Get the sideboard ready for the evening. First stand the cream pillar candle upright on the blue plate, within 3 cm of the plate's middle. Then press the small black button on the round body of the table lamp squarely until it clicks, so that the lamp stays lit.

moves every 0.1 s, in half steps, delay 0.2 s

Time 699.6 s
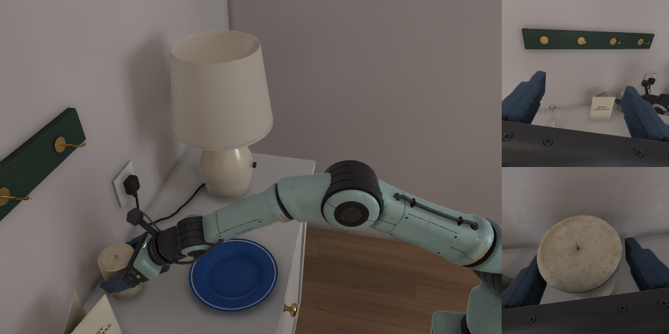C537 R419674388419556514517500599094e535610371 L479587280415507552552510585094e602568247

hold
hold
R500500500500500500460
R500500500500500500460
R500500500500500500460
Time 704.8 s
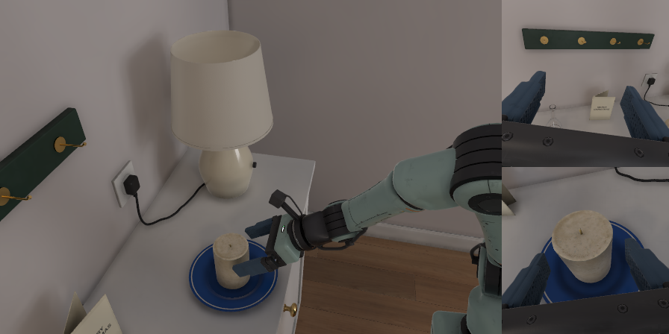C537 R494661388419556519523500597094e577570341 L479587279415507552552510585094e602568247

hold
hold
hold
R507502521501502501460
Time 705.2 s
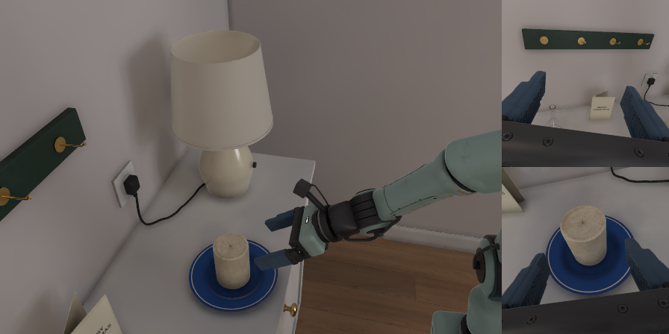C537 R501655387419556519523500597094e585567341 L479587279415507552552510585094e602568247

R514506547501502504460
R523512580503504506460
R530516601501504507460e467498584
R534518617501504507460
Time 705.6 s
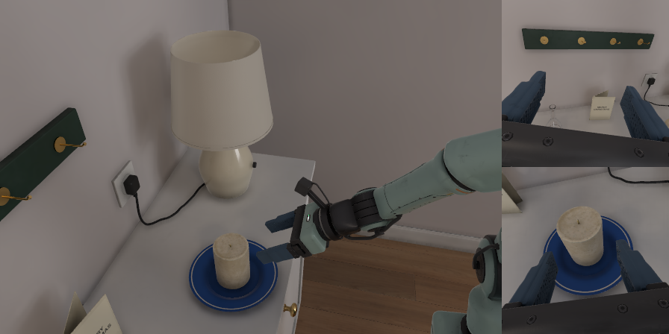C537 R502656391419555520524500597049e582567345 L479587279415507552552510585094e602568248

R534518622503504509479
R529518624503504509500
R527518624503504509500
R522516625503504509500
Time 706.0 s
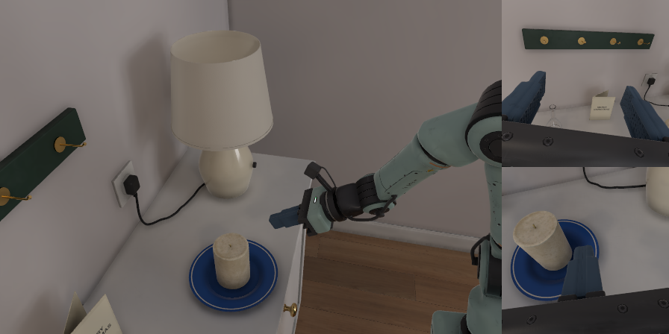C537 R507659411417551523526500597000e577568363 L479587280415507552552510585094e602568247

R518516626503506509500
R512516626504506510500
R505518627504506510500
R497520627503504509500e431564558
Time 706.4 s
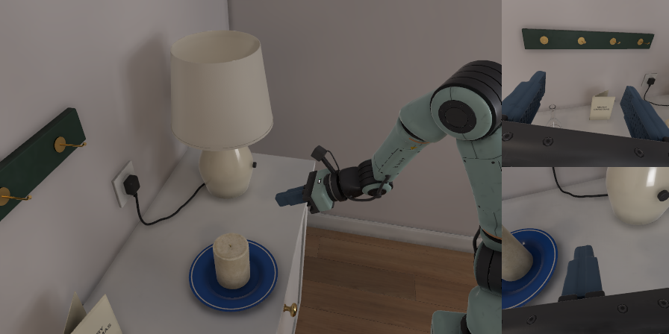C537 R511662431415546525529500596000e574572382 L479587280415507552552510585094e602568247

R488520624501506507500e428570552
R477516610501504507500
R469512593501504507500
R463508566503504506500
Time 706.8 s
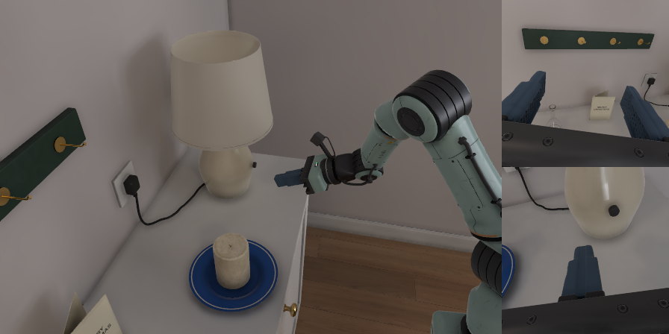C537 R510665453413541528531500595000e563583391 L479587280415507552552510585094e602568247

R464504543501504504500
R474502522
hold
hold
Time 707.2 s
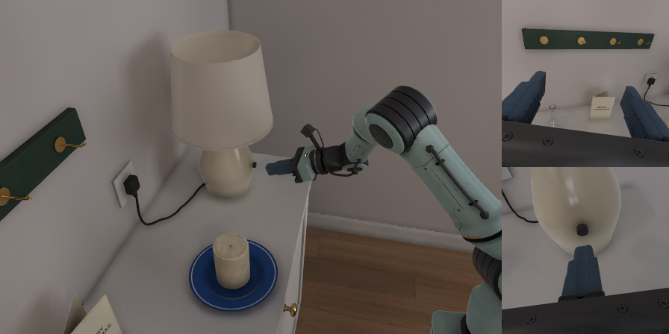C537 R504666464412538530532500595000e558589395 L479587280415507552552510585094e602568247

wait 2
R499500501
R496500501
R491500503
R489500503
